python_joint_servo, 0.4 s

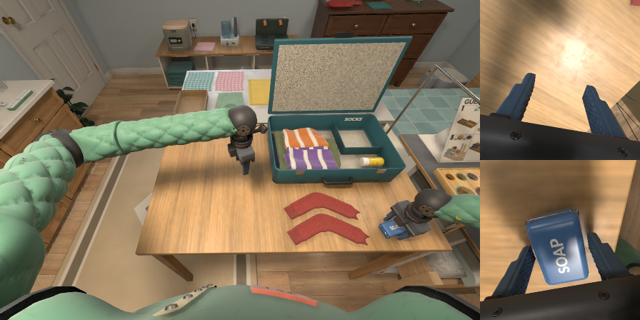R joints 62 89 -110 116 -118 49 -66, 408 -603 825, 0 0 -100, -97 -25 0, 66. L joints 61 31 -81 118 65 -95 15, 577 -25 1013, 0 0 -100, -94 -35 0, 60. Torso joints 867. Base. Head 0 52. Camera 122 -26 1621, 62 1 -79, 0 -100 -2
right.servo_j([1.083, 1.552, -1.923, 2.030, -2.054, 0.857, -1.148])
right.gripper.move(0.066)
left.servo_j([1.065, 0.536, -1.420, 2.061, 1.135, -1.652, 0.254])
left.gripper.move(0.060)
torso.move(0.867)
base.move(0.000, 0.000, 0.000)
head.move(-0.001, 0.908)

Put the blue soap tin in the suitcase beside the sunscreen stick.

right.servo_j([1.081, 1.552, -1.923, 2.032, -2.066, 0.858, -1.140])
right.gripper.move(0.053)
